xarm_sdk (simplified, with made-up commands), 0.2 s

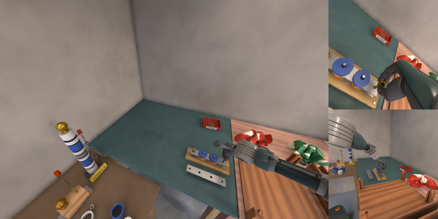R 494 -358 875, -1 0 -100, 91 -42 -1, 9, tips 14 34 124, 23 56 126, 6 58 125, -10 43 56, -22 42 51. Base. Camera 140 -7 1453, 82 -1 -57, -2 -100 0
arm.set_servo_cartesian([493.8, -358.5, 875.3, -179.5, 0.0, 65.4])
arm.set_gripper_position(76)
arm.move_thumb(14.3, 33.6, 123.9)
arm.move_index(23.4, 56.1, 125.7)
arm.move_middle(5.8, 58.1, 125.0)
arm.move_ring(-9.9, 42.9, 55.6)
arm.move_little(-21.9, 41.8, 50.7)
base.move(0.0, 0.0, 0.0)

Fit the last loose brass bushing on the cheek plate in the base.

arm.set_servo_cartesian([493.7, -358.5, 862.3, -179.5, -0.1, 65.4])
arm.set_gripper_position(0)
arm.move_thumb(16.6, 45.4, 121.0)
arm.move_index(22.0, 49.2, 123.3)
arm.move_middle(5.8, 53.3, 123.0)
arm.move_ring(-10.0, 42.8, 55.6)
arm.move_little(-21.3, 41.3, 51.0)
base.move(0.1, 0.1, 0.0)
